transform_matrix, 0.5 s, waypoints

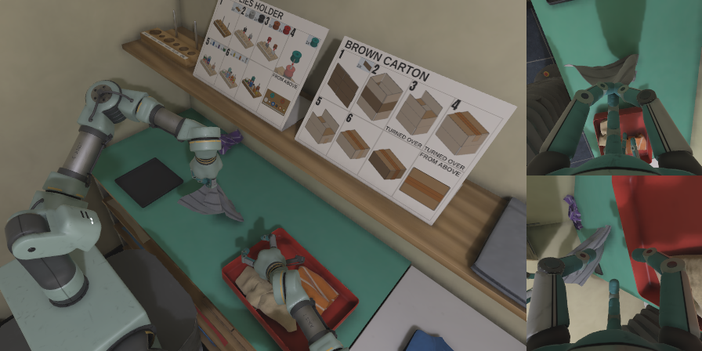R 490 -61 120, 36 76 -54, -70 -16 -70, 59, tips 0 -38 147, 32 19 147, -32 18 147. L 485 180 248, 15 25 -96, 92 32 23, 0, tips 0 6 148, 5 -3 148, -8 -6 148. Base. Camera 47 -437 1043, 53 46 -71, 70 -71 6
right matrix: 0.614 -0.700 0.365 0.490 -0.634 -0.163 0.756 -0.061 -0.470 -0.695 -0.544 0.120; gripper: 0.059; thumb: 0.000 -0.038 0.147; index: 0.032 0.019 0.147; middle: -0.032 0.018 0.147
left matrix: -0.358 0.921 0.154 0.485 0.917 0.315 0.246 0.180 0.178 0.230 -0.957 0.248; gripper: 0.000; thumb: 0.000 0.006 0.148; index: 0.005 -0.003 0.148; middle: -0.008 -0.006 0.148
base: 0.000 0.000 0.000

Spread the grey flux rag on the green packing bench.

right matrix: 0.614 -0.700 0.364 0.490 -0.634 -0.162 0.757 -0.062 -0.471 -0.695 -0.543 0.120; thumb: 0.000 -0.038 0.146
left matrix: -0.415 0.896 0.156 0.465 0.884 0.357 0.301 0.125 0.214 0.263 -0.941 0.231; gripper: 0.042; thumb: 0.000 -0.022 0.127; index: -0.028 0.016 0.116; middle: 0.027 0.016 0.116
